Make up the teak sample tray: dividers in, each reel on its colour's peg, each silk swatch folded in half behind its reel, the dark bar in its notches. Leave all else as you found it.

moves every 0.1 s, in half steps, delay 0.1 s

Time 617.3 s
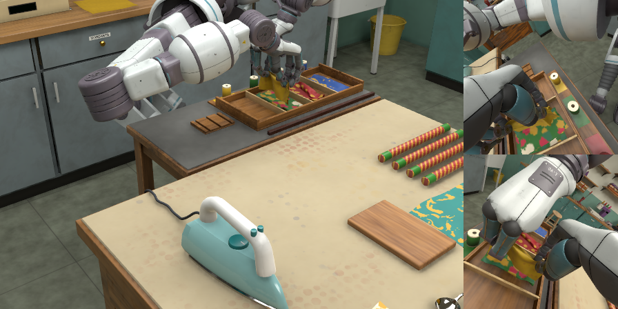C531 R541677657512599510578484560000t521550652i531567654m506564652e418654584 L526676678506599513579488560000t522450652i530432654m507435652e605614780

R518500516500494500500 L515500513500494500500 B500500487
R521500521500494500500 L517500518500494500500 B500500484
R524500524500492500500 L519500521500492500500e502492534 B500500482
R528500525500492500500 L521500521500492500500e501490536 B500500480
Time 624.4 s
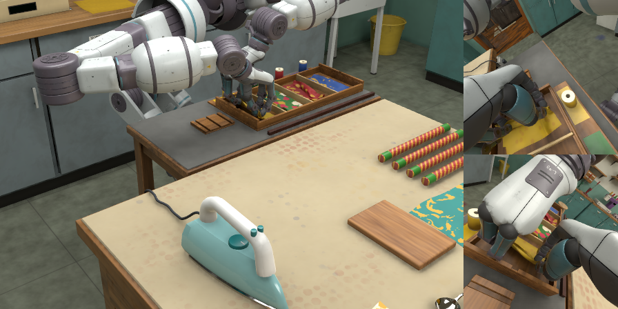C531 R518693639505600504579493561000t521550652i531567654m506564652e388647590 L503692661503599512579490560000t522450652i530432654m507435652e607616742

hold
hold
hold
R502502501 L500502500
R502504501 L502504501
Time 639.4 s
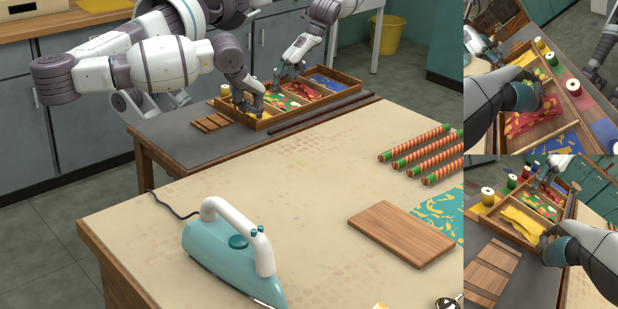C531 R508694624489599492579514560000t544596617i540636650m507549580e386647591 L553693694511599508578487560000t545404617i540364650m507450580e618630803

R508498509 L484498499e499488489
R507500511 L482500498
R507500511 L482500497
R505500510 L484500497
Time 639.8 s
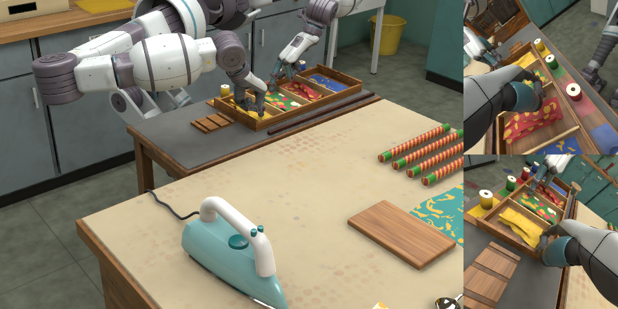C531 R510694626489599492579514560000t544596617i540636650m507549580e388647590 L550693693511599508578486560000t545404617i540364650m507450580e618628801

R506502508 L488500498
R503504505 L492504500
R501506503 L496506499
R500506500 L500506500
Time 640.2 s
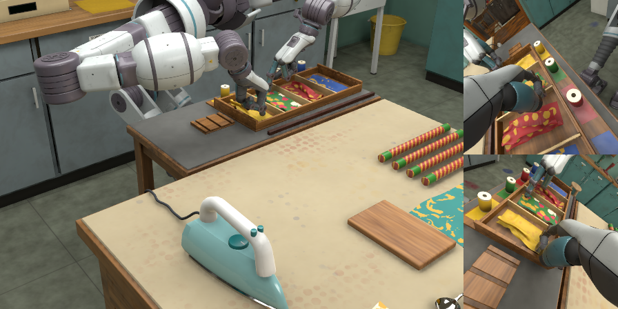C531 R510694627489599492579514560000t544596617i540636650m507549580e389646590 L548693693511599508578486560000t545404617i540364650m507450580e618628800

R501506498 L500506500
hold
R500502500
hold
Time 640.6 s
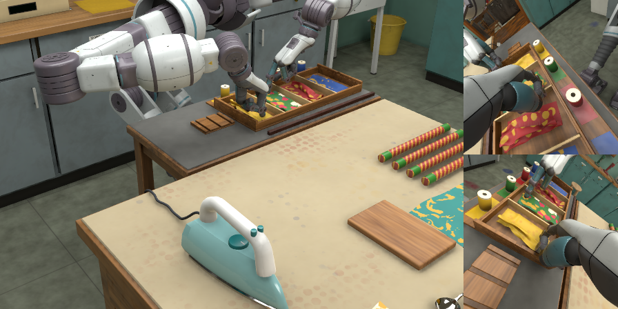C531 R511695627489599492579513560000t544596617i541636650m507549580e389646590 L547694693511599508578487560000t545404617i540364650m507450580e618629800

Ri499500500
hold
R500502500 L502502501
R500504500 L502504501
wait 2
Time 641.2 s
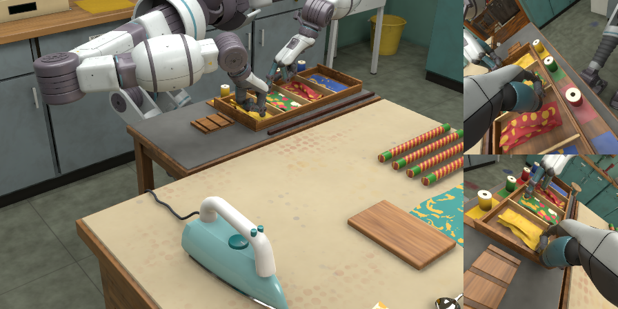C531 R510695627490599492579513561000t544596617i540636650m507549580e389646590 L548695693511599508578487561000t545404617i541364649m507450580e618629800

R499502497 L504502501
R497502495 L506502500i499501500
R496500492 L510502501
R496500492 L510500501
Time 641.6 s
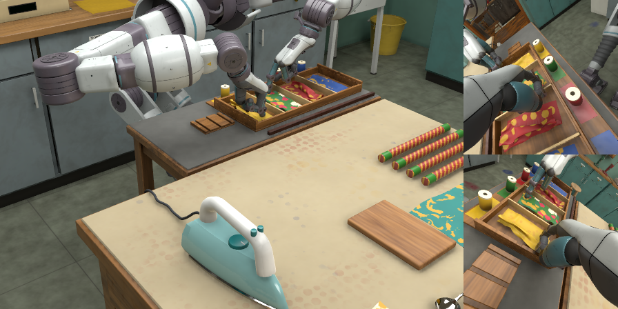C531 R510695627490599492579513561000t544596617i540637649m507549580e388647590 L548695693510599508579487560000t545404617i540363649m507450580e618630801

R496500492 L510500501
R495502494 L509500499i500501501
R495502494i500498501 L509502499
R496502492 L510502501
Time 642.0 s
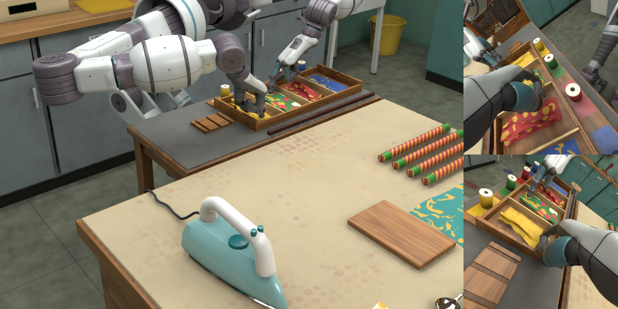C531 R509695626490599492579513560000t544596617i540638649m507549580e387647591 L550695693510599508579487561000t545404617i540364649m507450580e618630802

R496500492 L510502501
R496500492 L510502501
R496502492i499497501 L509500499i499502501
R495502494 L509500499
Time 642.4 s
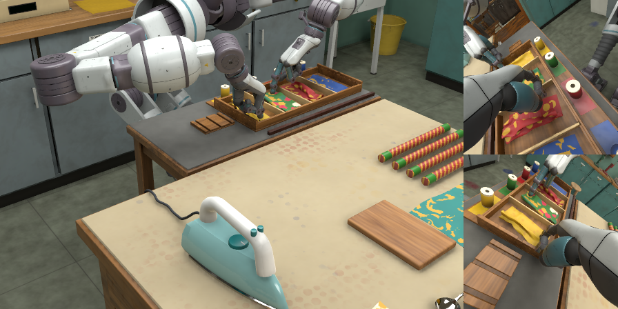C531 R508695624490599492579513560000t544596617i540636650m507549580e386648592 L552695693510599508579487560000t545404617i540363649m507450580e618631803

L506502500i499502501
R499502497
Ri500498500
hold
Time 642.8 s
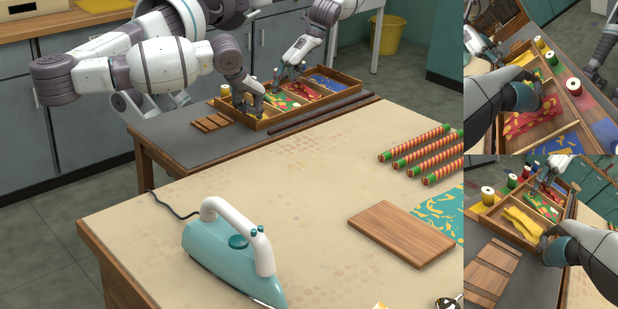C531 R508695624490599492579513560000t544596617i540636650m507549580e385648592 L553695693510599508579487560000t545404617i540363650m507450580e618631804

hold
Li500503500
hold
Ri500499501
hold
Li500501501
R500500500 L500498500
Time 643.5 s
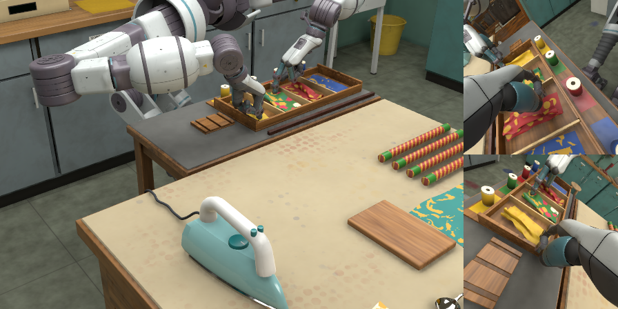C531 R508695624490599492579513560000t544596617i540635650m507549580e385648592 L553695693510599508579487561000t545404617i540365649m507450580e618631803

R500496500 L500496500e497488495
R500494500i501500500 L500494500
R500492500 L500492500i500499500
R500490500i500501500 L500488500
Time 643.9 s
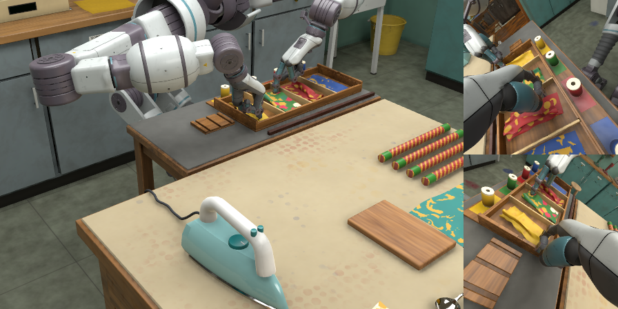C531 R508694624489599492579513560000t544596617i540635650m507549580e386648592 L553694693511599508579487560000t545404617i540366650m507450580e618629803

R502482501 L501482498
R502476501 L499478497
R501472503 L498474499
R501470503 L498470499
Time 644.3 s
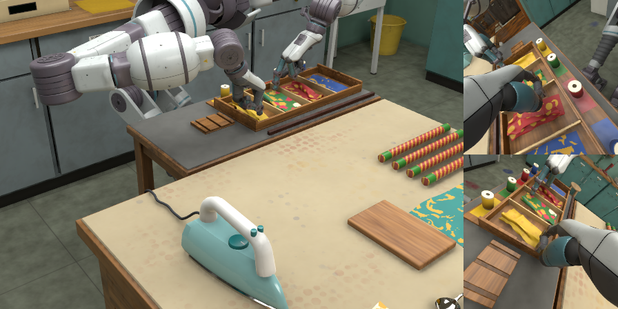C531 R508690624489599492579513560000t544596617i540636650m507549580e387647591 L553690693511599508579487560000t545404617i540364650m507450580e617628803

R503468503 L498470499
R504476501 L498478499
R502488501
hold
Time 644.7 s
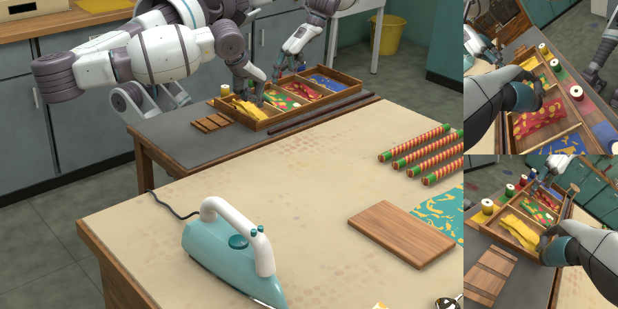C531 R509685624489599492579513560000t544596617i540636650m507549580e388646591 L553685693511599508578487561000t545404617i540364650m507450580e617626803

hold
L500500500
R505500506 L506498502e497490503
R509498511 L513498504e497494510
R518496522 L524496510
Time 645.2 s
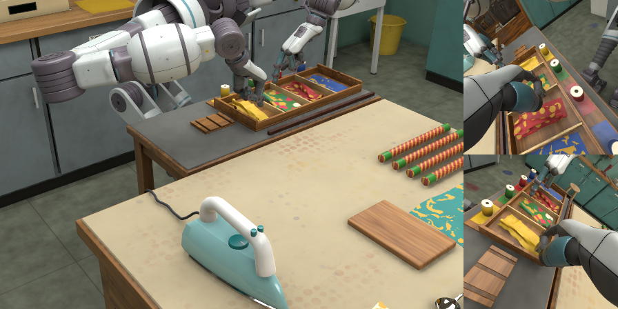C531 R509685625489599492579513560000t544596617i540636650m507549580e389645590 L554685693511599508578486560000t545404617i540364650m507450580e617625804

R527494534e533484483 L533494515
R537494543501500498500e547480477 L545492518
R542492547e551478476 L549490517499500502500
R541492549 L549490517
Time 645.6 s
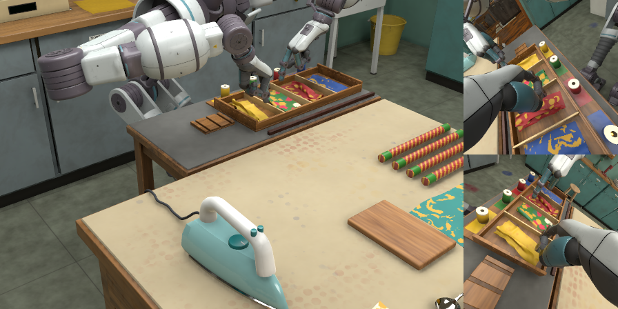C531 R515683632489599492579513560000t544596617i540636650m507549580e398640586 L561683696510599508579487560000t545404617i540364650m507450580e616628811

R540496552 L543496516
R538500552501500496500 L536500511500500500500
R536504551 L529502507499500502500e497504518
R534506551503500497500 L524506503
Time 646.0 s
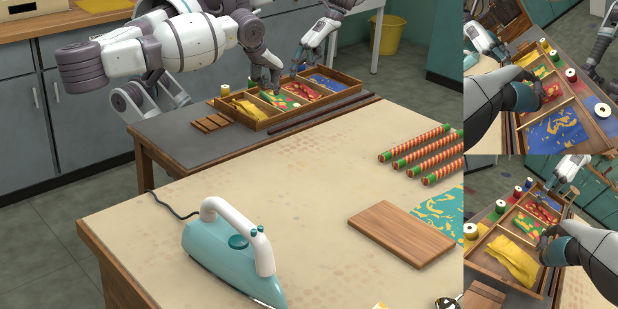C531 R524683643490599492579512560000t544596617i540636650m507549580e410634582 L569682699509599507579488560000t545404617i540364650m507450580e615630816

R532508552 L523508501
R533508550e557486486 L519510500497500501500
R533508550501500496500 L518508502
R534508551 L518508502
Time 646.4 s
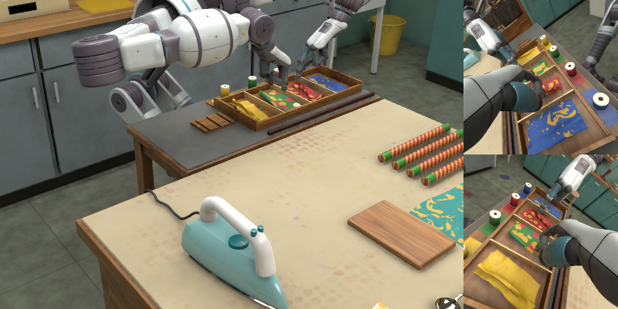C531 R531684653491599493579511560000t544596617i540636650m507549580e422630580 L574684699508600506579490561000t545404617i540364650m507450580e615632818

R533508550503500497500 L518510502
R529510547 L516510501499500502500
R525512541 L515510500
R519514533 L511510499
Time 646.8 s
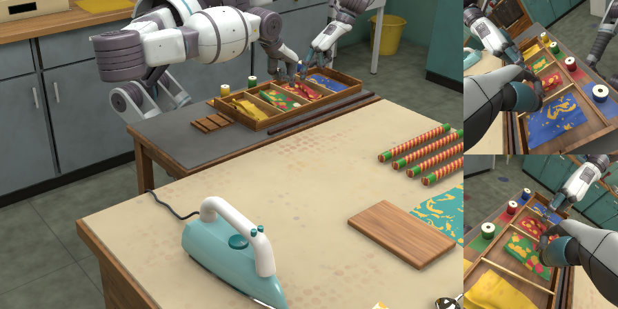C531 R537686663492600494579510561000t544596617i540636650m507549580e435625579 L577686700507600506579491561000t545404617i540364650m507450580e615633819

R512516523501500498500 L506510500
R508518515 L503512499
R505518510 L501512498
R504518508 L501512498
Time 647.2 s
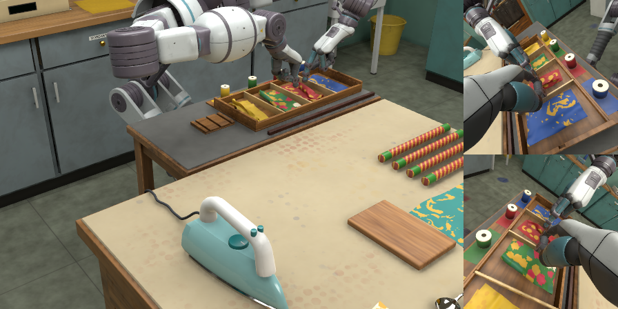C531 R540689668493600494579509561000t544596617i540636650m507549580e440625579 L578688699507600506579491561000t545404617i540364650m507450580e615635819

R505514506e506512495 L501510498
R503510505 L500506500e499494502
R501506503 L500504500
R499504502
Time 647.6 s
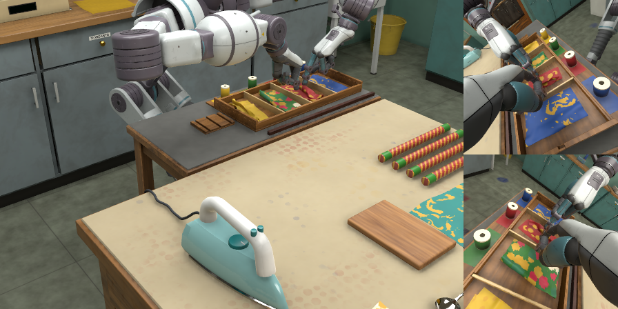C531 R540692669493600495579509561000t544596617i540636650m507549580e442626578 L579690699507600506579491561000t545404617i540364650m507450580e615634819

hold
hold
hold
R502504501 L500506500
R502506501 L500510500
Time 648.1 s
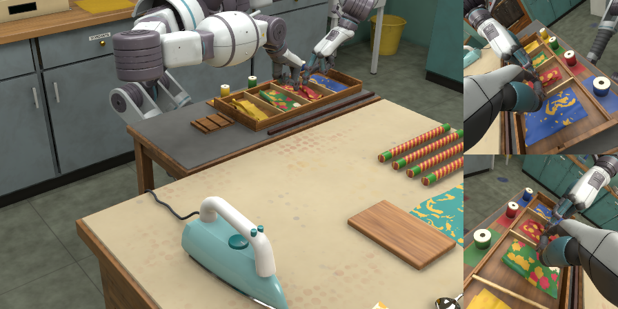C531 R540692669493600495579509561000t544596617i540636650m507549580e442626578 L579690699507600506579491561000t545404617i540364650m507450580e615635819

R502508501 L500514500
R500508500 L500514500
R500510500 L498514499
R500510500 L498514499
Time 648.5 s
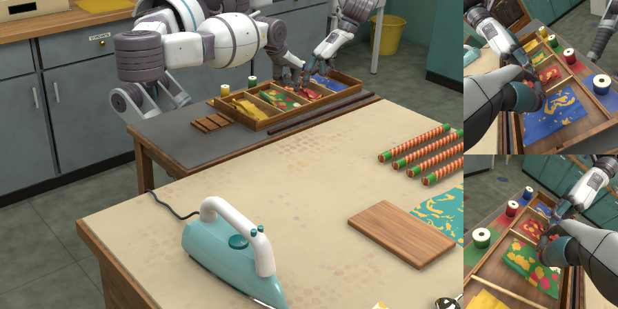C531 R541694669493600495579509561000t544596617i540636650m507549580e442627578 L579693699507600506579491561000t545404617i540364650m507450580e615636819

R500508500 L500510500
R500506500 L500508500
R500504500 L500504500
R500506500i500500499 L500504500
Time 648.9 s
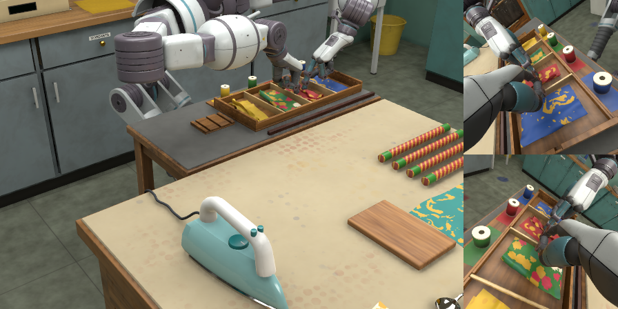C531 R541696670493600495579509561000t544596617i540636650m507549580e442627578 L578695699507600506579491561000t545404617i540364650m507450580e615637819

hold
hold
L500502500
Li500499499
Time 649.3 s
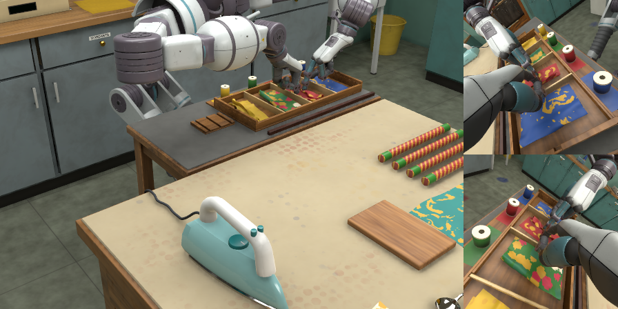C531 R541696670493600495579508561000t544596617i540636649m507549580e442628578 L578695699507600506579491561000t545404617i540364650m507450580e615637819

hold
Ri500500501
hold
R498502499
R496504501 L501500503
R493504502 L501500504
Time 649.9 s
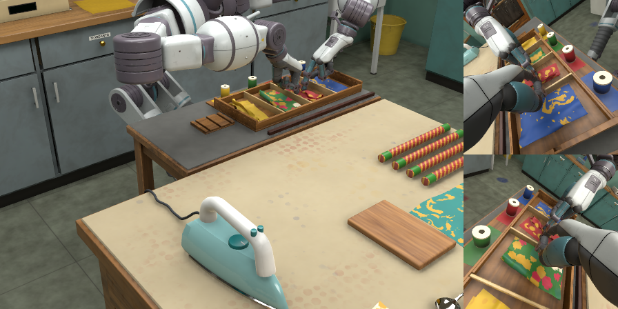C531 R540696669494600495579508561000t544596617i540636650m507549580e442628578 L578695699507600506579491561000t545404617i540363649m507450580e615637819

R491502501 L500500506i501501501
R491502501 L501500504i500501501
R491502501 L501500504
R491502501i501498501 L501502504
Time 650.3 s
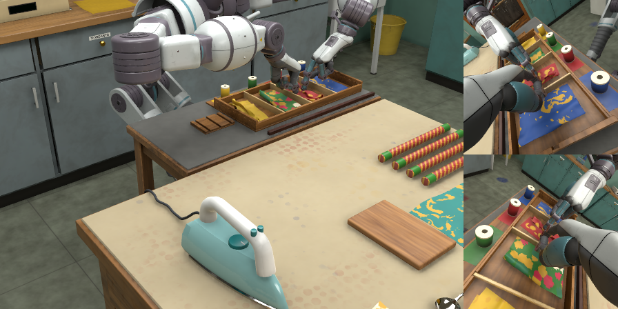C531 R539696670494600495579508561000t544596617i540638649m507549580e440628578 L579695700507600506579491561000t545404617i540364650m507450580e615637820

R491502501 L501502504
R491502501i501497501 L501500504
R491502501i501496501 L501500504500500500500
R492502500 L501500504
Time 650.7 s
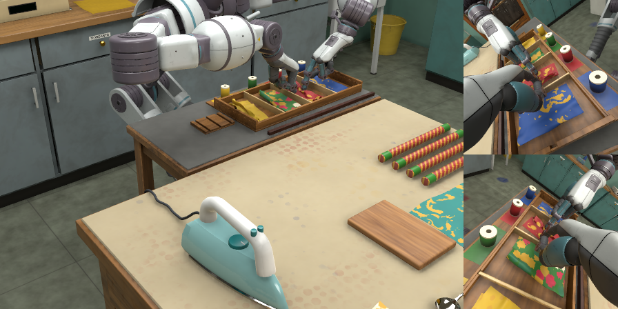C531 R538696670494600495579508561000t544596617i540638649m507549580e439628578 L579695701507600505579491561000t545404617i540363650m507450580e615638821

R492502500i500496501 L499502504
R494502500 L499500504
R494502498 L501500504i501501500
R496502499499498502500 L501500504
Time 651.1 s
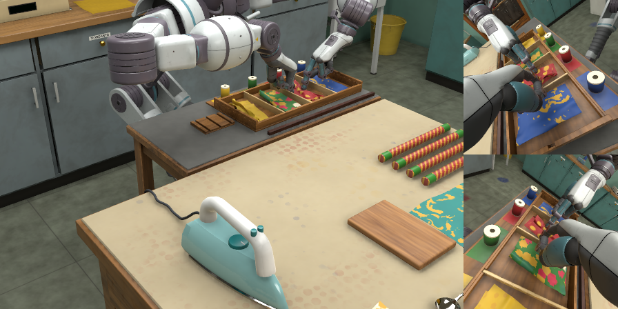C531 R536696670494600495579508561000t544596617i540635650m507549580e438628578 L579695702507600505579491561000t545404617i540364650m507450580e614638822

L501502504
Ri500499500 L501500504
L501500503i500499500
Li499500500
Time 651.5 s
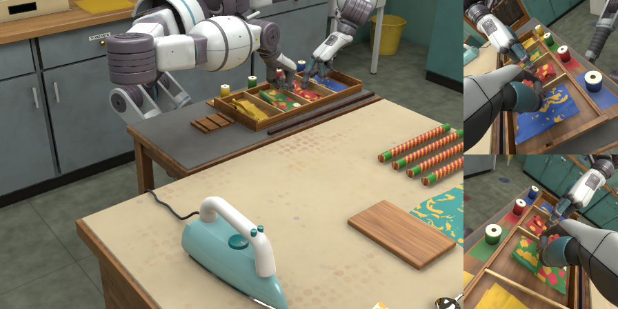C531 R536696670493600495579508561000t544596617i540635650m507549580e438628578 L579695703507600505579491561000t545404617i541364650m507450580e614638823

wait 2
Ri500500501
hold
R502498501 L500498500
R504496499 L500494500
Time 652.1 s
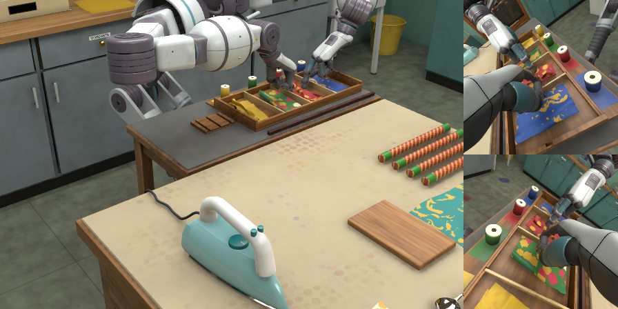C531 R536696670493600495579508561000t544596617i540635650m507549580e438628578 L579695703507600505579491561000t545404617i540364650m507450580e614638823

R504494499497500503500 L500494500
R504494499 L500494500
R506494500i500501499 L500494500
R504490499499500502500 L502490501e498488499
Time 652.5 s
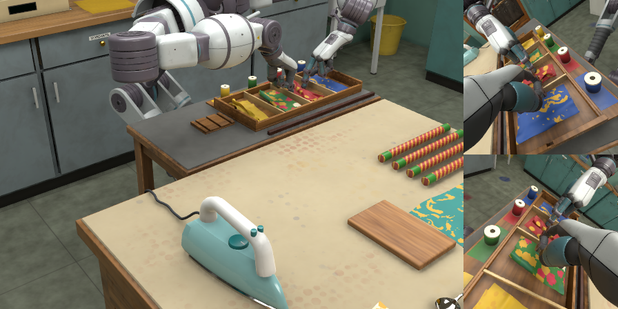C531 R537695670492599494578510561000t544596617i540635650m507549580e440627578 L579694703507600505579491561000t545404617i540364650m507450580e614638823

R505482497e508494502 L502486501
R506476495497500501500 L502480501
R506474495497500503500 L503478503
R506470494 L506470502
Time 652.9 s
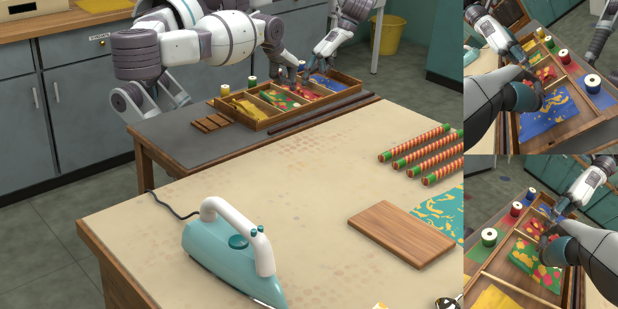C531 R538691669491599493578512561000t544596617i540636649m507549580e441624579 L579691703507600505579491561000t545404617i540364650m507450580e614636823

R506472495499500504500 L503472503
R504478495 L501480503
Le498488499
L500498500
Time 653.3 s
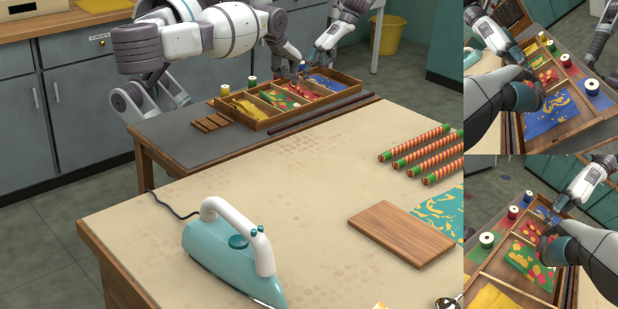C531 R539686668489599492578514561000t544596617i540636649m507549580e441622579 L580686704507600505579491561000t545404617i540364650m507450580e613634824

R500500500
hold
L511500505
L530500518
